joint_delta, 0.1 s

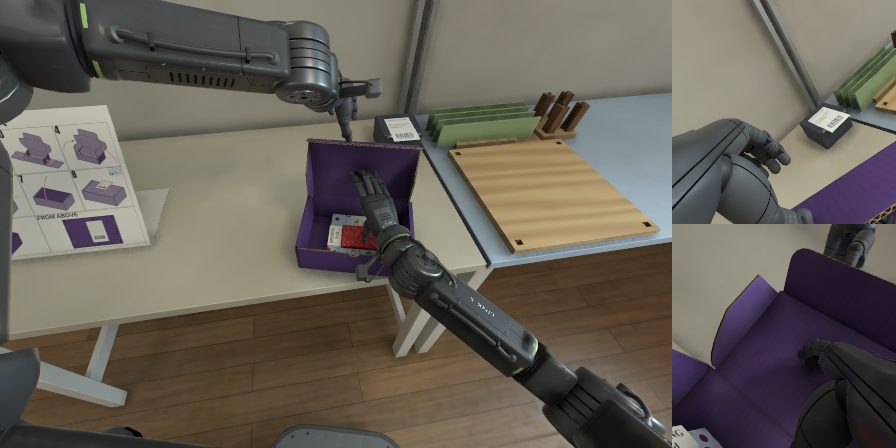R joints 25 27 -52 107 -31 -31 69, 556 2 916, 68 37 -63, 58 24 77, 81, tips 13 -31 89, 18 110 90, 3 110 91, -9 109 89, -26 105 71. L joints 119 26 -117 100 67 -50 90, 599 28 1083, 16 -22 -96, -99 2 -17, 44, tips 13 -14 104, 18 -70 106, 4 -71 105, -10 -71 102, -23 -73 92. Torso joints 712. Base. Head 5 50. Camera 126 7 1378, 63 6 -77, 10 -100 0

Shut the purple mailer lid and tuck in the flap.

R498495501484497510505500t504485485i500500500m500500500r495504498l500501499 L478492485493525512493509t500511500i500501500m500500500r500501500l500501500 B500500500
